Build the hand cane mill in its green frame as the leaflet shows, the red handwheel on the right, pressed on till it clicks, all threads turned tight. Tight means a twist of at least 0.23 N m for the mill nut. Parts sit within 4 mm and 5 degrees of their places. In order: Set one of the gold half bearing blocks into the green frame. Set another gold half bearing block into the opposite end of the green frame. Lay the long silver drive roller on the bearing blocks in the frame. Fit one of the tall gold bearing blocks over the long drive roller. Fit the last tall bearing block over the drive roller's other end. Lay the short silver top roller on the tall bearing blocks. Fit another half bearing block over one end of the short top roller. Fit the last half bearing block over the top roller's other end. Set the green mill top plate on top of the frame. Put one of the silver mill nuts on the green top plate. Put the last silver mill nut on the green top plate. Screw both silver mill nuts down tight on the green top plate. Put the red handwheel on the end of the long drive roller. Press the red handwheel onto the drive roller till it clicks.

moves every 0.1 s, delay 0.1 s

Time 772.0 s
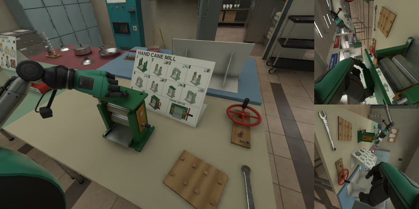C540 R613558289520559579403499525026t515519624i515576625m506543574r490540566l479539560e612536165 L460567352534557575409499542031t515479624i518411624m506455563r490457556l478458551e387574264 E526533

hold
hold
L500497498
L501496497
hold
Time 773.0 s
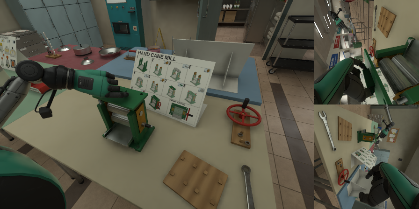C540 R613558289520559579403499525026t515519624i515576625m506543574r490540566l479539560e612536166 L460567352534557575409499542031t517479624i518411624m506455563r490457556l478458551e387574264 E526533

L496500500501499498500
L494502501501498497500
L495502501501498497500
L497500500
hold
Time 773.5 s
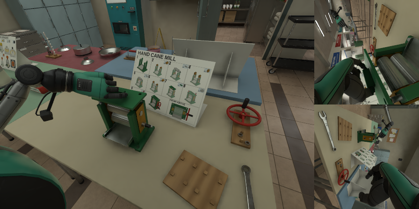C540 R613558289520559579403499525026t515519624i515576625m506543574r490540566l479539560e612536166 L459568353534555576408501540031t517479624i518412624m506455563r490457556l478458551e388577262 E526533

hold
L500498498501500500500
L500499498502501501500
L500501498502501501500
L500503498
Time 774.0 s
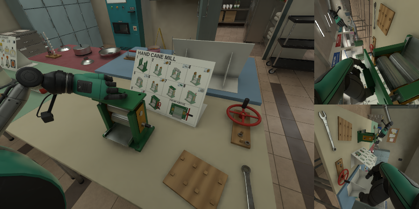C540 R613558289520559579403499525026t515519624i515576625m506543574r490540566l479539560e612536166 L458569353534554577408500540031t517479624i518411624m506455563r490457556l478458551e389577261 E526533

hold
L500499498
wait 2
L500504498501500500500e499500496
L500510499
L500509498
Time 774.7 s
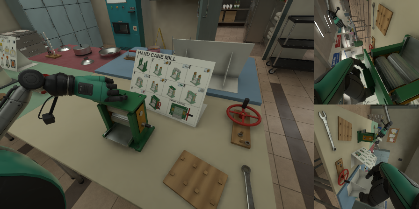C540 R613558289520559579403499525026t515519624i515576625m506543574r490540566l479539560e612536166 L458571353534553578408499540031t517479624i518411624m506455563r490457556l478458551e389578260 E526533

hold
hold
hold
hold
L501499499t501465487i502549487
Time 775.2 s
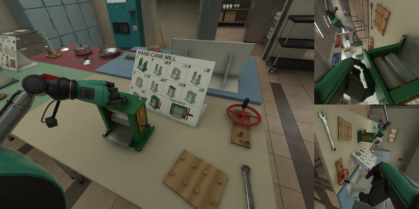C540 R612558289520559579403499525026t515519624i515576625m506543574r490540566l479539560e612536166 L458574353534553578408499540031t518479624i518411624m506455563r490457556l478458551e389578259 E526533

Lt500487498i500518500
L500498499t499500500i498499500
Lt498500500
Lt498500499i498497499
Lt499501500i499498500
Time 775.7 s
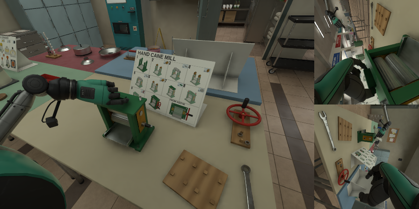C540 R612558289520558579403499525026t515519624i515576625m506543574r490540566l479539560e612536166 L458573354534553578408500540035t518482624i519410624m506455563r490457556l478458551e389578259 E526533

Lt499506500i499495500m500500502r500501501l500501501
Lt498517500i498491501m500501506r500500503l500500503
Lm500502507r500501504l500501503
Lt498511500i498498501m500501507r500501503l501502506
L499499499t499503500i499504501m500500505r500503504l501502503
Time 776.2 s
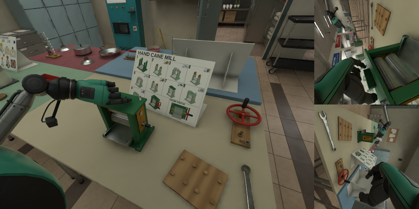C540 R612558289520558579403499525026t515519624i515576625m506543574r490540566l479539560e612536166 L458574353534553578408499540054t516498624i516400625m506457569r490458559l478459554e389578259 E526533

L497493494i499505500m500499504r500502504l500500503
L495486488i500505500l500500502
L493479483i500504500r500500502
L492477481r500500502
L492478483l501500501
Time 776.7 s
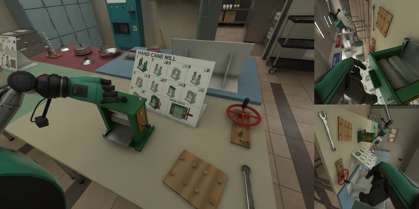C540 R612558289520558579403499525026t515519624i515576625m506543574r490540566l479539560e612536166 L456568348534553578408499540053t515499624i515407625m506456574r490460564l478460558e389579257 E526533

L494483486r500500502
L496490492
Ll500501501
hold
hold
hold
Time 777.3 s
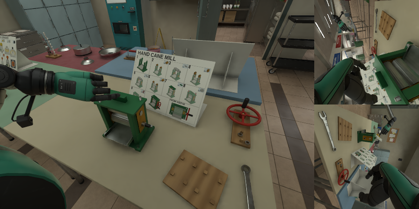C540 R612558289520558579403499525026t515519624i515576625m506543574r490540566l479539560e612536166 L454562344534553578408499540052t515499624i515408626m506456574r490460566l478461560e389580255 E526533

hold
L500500501
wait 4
Lt500501500i500498500
Lt500505500i500494500
Lt500510500i500489499
Lt500511499i500489498
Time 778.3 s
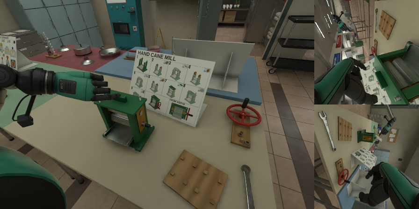C540 R612558289520558579403499525026t515519624i515576625m506543574r490540566l479539560e612536166 L454562344534553578408499540055t515501624i515405626m506456574r490460566l478461560e389580255 E526533

Lt500508498
Lt500504499
hold
hold
hold
hold
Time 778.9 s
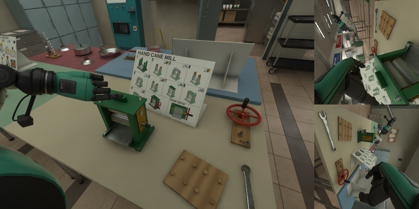C540 R612558289520558579403499525026t515519624i515576625m506543574r490540566l479539560e612536166 L454562344534553578408499540072t515513623i515396624m506456574r490460566l478461560e389580255 E526533

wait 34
L511499497500501497500t500493502i500503501
L524498494499503494500t500487501i500508501e500499502
L538496491497504492500t500485501i500512501
L546496490495505490500t500489498i500510500
L551496491494505489500t500491493
L553498493492504489500t500489486i499506491
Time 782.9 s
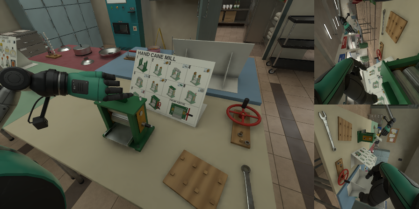C540 R613558289520558579403499525026t515519624i515576625m506543574r490540566l479539560e612536166 L467561341542552574411510544050t515497624i515409626m506456574r490460566l478461560e389579258 E526533

L554499496490503489500t500490485i500510484e496484528
L554502498488502490500t501490488i501511483
L554505501485500493500t501488494i501509489
L551509503484498496500t501490498i501510496
L538509504487496498500t501495499i501506499
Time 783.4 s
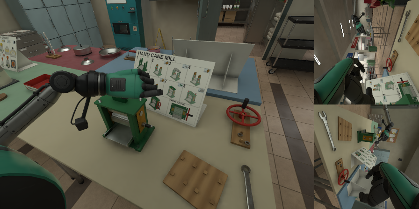C540 R613558289520558579403499525026t515519624i515576625m506543574r490540566l479539560e612536166 L495562339554557561416532544027t516481607i516423608m506456574r490460566l478461560e388570274 E526533

L525508503490496499500t501500500i500505500e499455528
L517507503492497500500t500502500i500503500e501465521
L515507503493497500500t500501500e506482518
L517507504494496500500i500501500e513510516
L525512503490495501500t500497499i501504499m500500499r500499499l501500499e525536520
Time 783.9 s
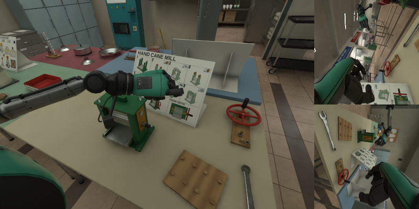C540 R612558289520558579403499525026t515519624i515576625m506543574r490540566l479539560e612536166 L508566340551568553414540532018t517477607i517431608m506456574r490460566l478461560e388550289 E526533

L534518503486493503500t500499500i500501500m500501500r500499500l501500500
L540521503485490505500t500498499i500502499
L542523502485489506500t500499500i500498500m500500501
L542523500486488506500
L541525499486488506500t500500501i500498501
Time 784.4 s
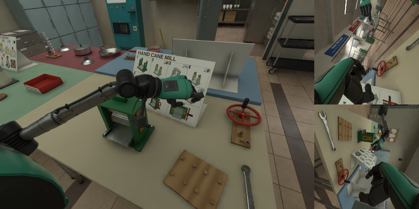C540 R612558289520559579403499525026t515519624i515576625m506543574r490540566l479539560e612536166 L524576341541581543409540512015t517475606i517433607m506457574r490460566l479461560e407570300 E526533

L541526499486488506500
L541527499487487506500
L543528497487487506500
L544529496488486507500
L544530495488486507500
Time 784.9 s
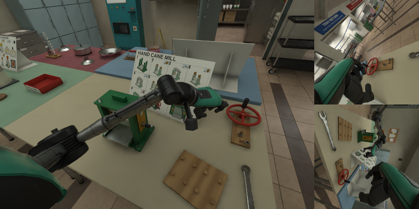C540 R613558289520559579403499525026t515519624i515576625m506543574r490540566l479539560e612536166 L545589340524593529406530484016t517474607i517431608m506456575r490460566l479461560e434582306 E526533

L545530494488486507500
L545531494488486506500
L546531493489486506500e553498494
L544531493490486506500e550494492
L542529493491487505500e550491490
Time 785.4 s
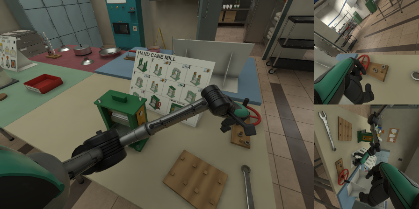C540 R612558289520559579403499525026t515519624i515576625m506543574r490540566l479539560e612536166 L567604336508599512410513458016t517474607i517431608m506456575r490460566l479461560e462584305 E526533

L536525493492489504500
L528520495494491503500
L515513497
L505506499
L499502501499499500500
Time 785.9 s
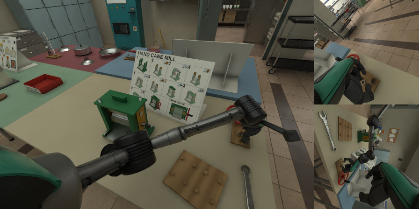C540 R612559289520558579403499525026t515519624i515576625m506543574r490540566l479539560e612536166 L583615333500600501418501443016t517474607i517431608m506456575r490460566l479461560e481580300 E526533

hold
hold
hold
L500503499500496500500
L499507499501492499500e499501500
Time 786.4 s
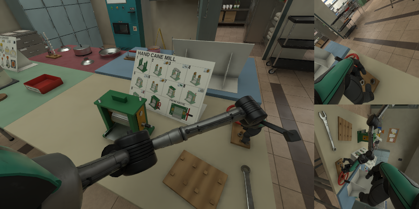C540 R613559289520558579403499525026t515519624i515576625m506543574r490540566l479539560e612536166 L583615333500600500419500442016t517474607i517431608m506456575r490460566l479461560e481580300 E526533

L499509499501489499500e499499502
L499509501501488500500e500499501
L499512500500491500500e502501498
L499514499500495500500
L499515500
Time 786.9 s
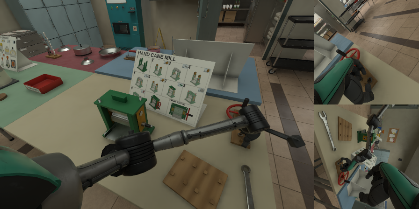C540 R612558289520558579403499525026t515519624i515576625m506543574r490540566l479539560e612537166 L583620333501600501429501429016t517474607i517431608m506456575r490460566l479461560e482581300 E526533

L500514500
L500509500
hold
hold
Lt500497500i500503500
Lt500495500i500505500
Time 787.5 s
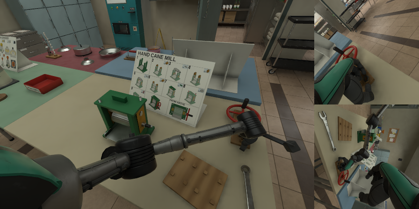C540 R613559289520558579403499525026t515519624i515576625m506543574r490540566l479539560e612536166 L583625333501600501430501429016t517474607i517431608m506456575r490460566l479461560e482582298 E526533

hold
Li500504501
Li500504501
Lt500499500i500504501
Lt501498500i501505500
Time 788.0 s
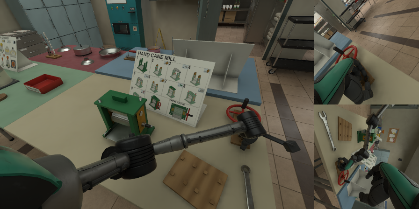C540 R613559289520558579403499525026t515519624i515576625m506543574r490540566l479539560e612536166 L583625333501600501430501429007t517469607i518438608m506457575r490460566l479461560e482582298 E526533

Lt501497500i501505500
Lt500500499i500501499
Lt500498498i500502498m500500498r500500498l500499498
Lt500497498i500503498m500500497r500500497l500500497
L500497500m500500497
